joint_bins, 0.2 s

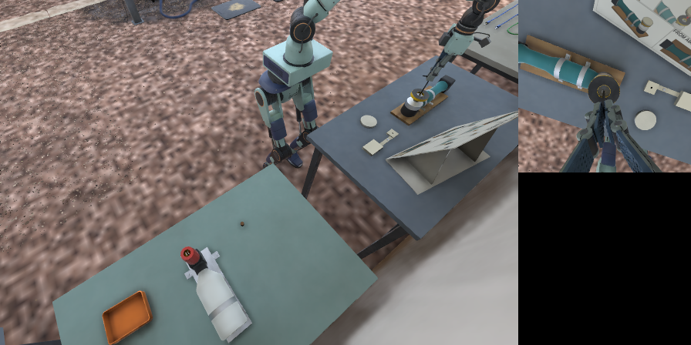R joints -48 38 -21 77 14 69 170, 501 326 1044, -1 -1 -100, 59 -81 0, 4. Torso joints 387. Base. Camera 780 -755 1690, -43 29 -86, 59 81 -2

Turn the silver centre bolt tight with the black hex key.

127 128 128 129 128 127 129 0 128 128 128 128
